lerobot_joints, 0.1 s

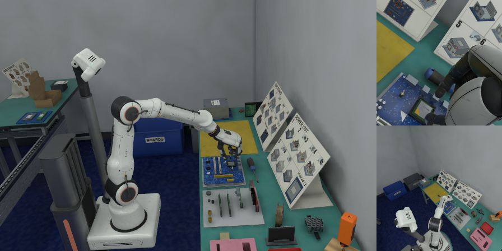R joints -37 8 114 -42 30 51, 560 337 73, 2 9 -100, 99 13 3, 18, tips 21 39 176, 22 94 178, 9 62 105, -14 57 90, -31 56 83. Torso joints 429. Base. Camera 460 -1164 1048, -6 89 -46, 100 3 -9
{"j1.pos": -37.0, "j2.pos": 7.8, "j3.pos": 113.6, "j4.pos": -42.5, "j5.pos": 30.2, "j6.pos": 50.8, "grip.pos": 13, "thumb_x.pos": 20.9, "thumb_y.pos": 38.8, "thumb_z.pos": 176.4, "index_x.pos": 21.6, "index_y.pos": 94.5, "index_z.pos": 178.0, "middle_x.pos": 8.7, "middle_y.pos": 61.8, "middle_z.pos": 105.2, "ring_x.pos": -14.1, "ring_y.pos": 57.0, "ring_z.pos": 90.3, "little_x.pos": -30.7, "little_y.pos": 55.6, "little_z.pos": 82.7, "t1.pos": 429.0, "forward.pos": 0.0, "left.pos": 0.0, "turn_left.pos": 0.0}

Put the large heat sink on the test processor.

{"j1.pos": -37.0, "j2.pos": 7.5, "j3.pos": 112.8, "j4.pos": -41.3, "j5.pos": 31.5, "j6.pos": 48.7, "grip.pos": 13, "thumb_x.pos": 20.9, "thumb_y.pos": 38.7, "thumb_z.pos": 176.4, "index_x.pos": 21.1, "index_y.pos": 93.5, "index_z.pos": 177.9, "middle_x.pos": 8.4, "middle_y.pos": 62.2, "middle_z.pos": 105.8, "ring_x.pos": -14.1, "ring_y.pos": 57.0, "ring_z.pos": 93.3, "little_x.pos": -30.4, "little_y.pos": 55.7, "little_z.pos": 83.7, "t1.pos": 428.9, "forward.pos": 0.0, "left.pos": 0.0, "turn_left.pos": 0.0}
